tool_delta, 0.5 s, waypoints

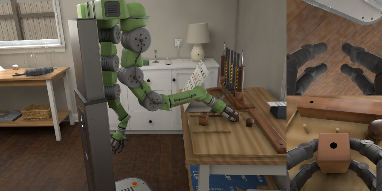R 490 598 1368, 82 57 7, 9 0 -100, 35, tips 18 -26 146, 18 26 145, -18 25 146, -18 -26 146. L -250 943 1624, -32 93 -17, -66 -34 -67, 20, tips 18 18 146, 18 -18 146, -18 -18 146, -18 18 146. Base. Camera 1402, -2 31 95, 100 5 0

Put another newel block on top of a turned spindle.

R522498481500500500485t500528487i500460480m500459479r500541479 L500500500500500500500t500500500i500500500m500500500r500500500 B500500500
